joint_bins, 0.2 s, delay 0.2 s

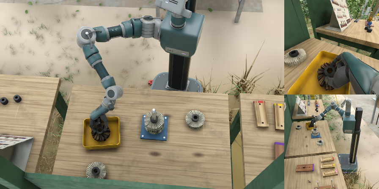R joints 109 52 -124 108 -137 68 -32, 634 -247 832, 51 24 -83, 43 -90 0, 25, tips 16 20 124, 15 75 125, 7 45 62, -10 42 56, -22 42 51. Torso joints 535. Base. Camera 1134 235 2329, -45 -20 -87, -33 94 -5

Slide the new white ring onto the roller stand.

129 110 137 102 143 129 118 92 127 128 128 128 127 128 128 128 130 128 129 131 128 128 129 128 128 128 128
